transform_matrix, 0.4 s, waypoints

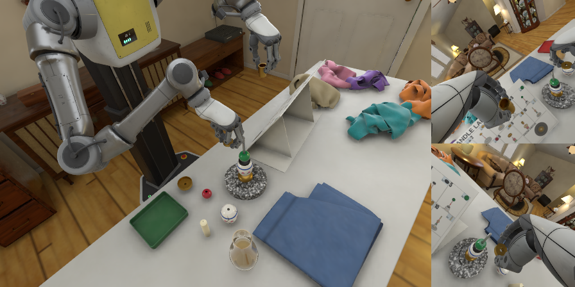R 583 -166 1026, 0 0 -100, 100 0 0, 24, tips 15 29 134, 25 69 135, 7 70 135, -11 47 60. L 586 84 1144, 0 0 -100, -96 30 0, 20, tips 16 -33 133, 25 -71 135, 7 -68 135, -11 -47 60. Camera 848 -564 1492, -44 56 -70, 85 51 -12
right matrix: -0.003 1.000 0.000 0.583 1.000 0.003 0.003 -0.166 0.003 0.000 -1.000 1.026; gripper: 0.024; thumb: 0.015 0.029 0.134; index: 0.025 0.069 0.135; middle: 0.007 0.070 0.135; ring: -0.011 0.047 0.060
left matrix: -0.295 -0.955 0.001 0.586 -0.955 0.295 0.003 0.084 -0.003 0.000 -1.000 1.144; gripper: 0.020; thumb: 0.016 -0.033 0.133; index: 0.025 -0.071 0.135; middle: 0.007 -0.068 0.135; ring: -0.011 -0.047 0.060

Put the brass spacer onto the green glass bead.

right matrix: 0.000 1.000 0.002 0.615 1.000 0.000 -0.001 -0.125 -0.001 0.002 -1.000 1.030; gripper: 0.010; thumb: 0.014 0.040 0.131; index: 0.025 0.064 0.133; middle: 0.007 0.064 0.133
left matrix: -0.292 -0.956 0.004 0.586 -0.956 0.292 0.000 0.084 -0.001 -0.004 -1.000 1.145; gripper: 0.006; thumb: 0.010 -0.051 0.128; index: 0.024 -0.059 0.131; middle: 0.007 -0.062 0.133
